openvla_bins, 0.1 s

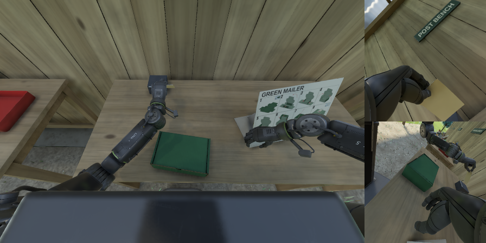R 307 100 543, 8 55 83, -97 -16 20, 35, tips 12 15 104, 18 63 105, 3 63 105, -11 64 102, -23 65 92. L -84 -175 625, 4 -47 88, -3 88 47, 0, tips 13 -37 103, 19 -44 105, 6 -44 105, -9 -36 47, -18 -35 43. Base. Head 0 58. Camera 1474, 0 -53 -85

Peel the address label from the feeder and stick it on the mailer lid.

128 128 128 128 128 128 111 128 128 128 128 128 128 128 128 128 128 128 128 128 128 128 142 140 118 129 129 129 0 128 128 128 128 128 128 128 128 128 128 128 128 128 128 128 128 128 128 128 128
